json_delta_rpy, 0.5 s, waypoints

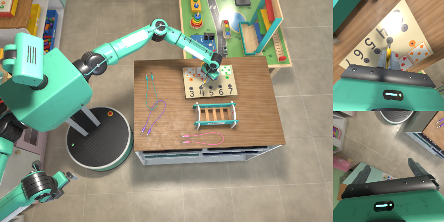R 458 -203 486, 0 0 -100, 0 100 0, 110. L 436 776 123, -1 -12 -99, -100 0 1, 13. Base. Camera 770 72 1491, -24 25 -94, 69 72 1

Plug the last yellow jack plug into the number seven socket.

{"right": {"position": {"x": 0.1, "y": 0.3, "z": 0.0}}, "left": {"position": {"x": 96.8, "y": 118.2, "z": -1.9}, "rotation": {"roll": 44.1, "pitch": 0.2, "yaw": -17.6}, "grip": 0.00}}
